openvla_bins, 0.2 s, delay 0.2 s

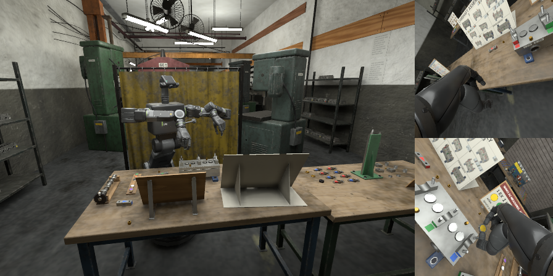R -138 74 1241, -9 97 22, 47 23 -85, 10, tips 18 29 107, 18 63 108, 6 45 64, -10 42 57, -22 41 52. L 94 -34 1533, 15 93 34, -55 -21 81, 25, tips 15 -19 125, 15 -74 126, 7 -44 74, -10 -40 66, -22 -39 60. Base. Camera 590, -1 -97 -26

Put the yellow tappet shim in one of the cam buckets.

167 138 142 128 150 134 0 128 128 128 128 128 128 128 128 128 128 128 128 128 128 128 128 128 128 128 128 128 66 128 128 128 128 128 128 128 128 128 128 128 128 128 128 128 128 128 128
